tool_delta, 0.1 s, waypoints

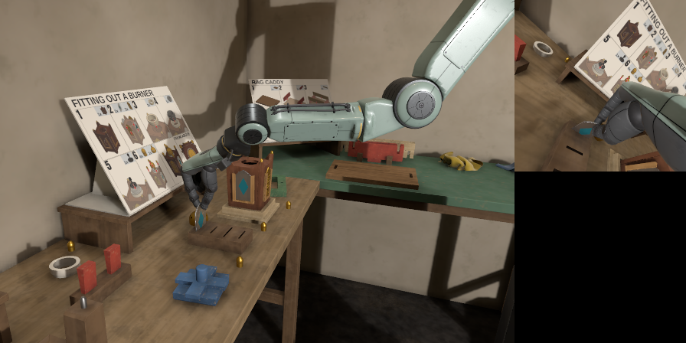R -134 354 874, -3 98 20, -90 -12 42, 0, tips 20 46 149, 22 65 151, 8 53 90, -13 48 80. Base. Camera 455, 1 30 96, 100 -2 0

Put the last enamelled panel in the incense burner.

R497501482500500502500t501512496i502488495m500499496r500500496 B499500500
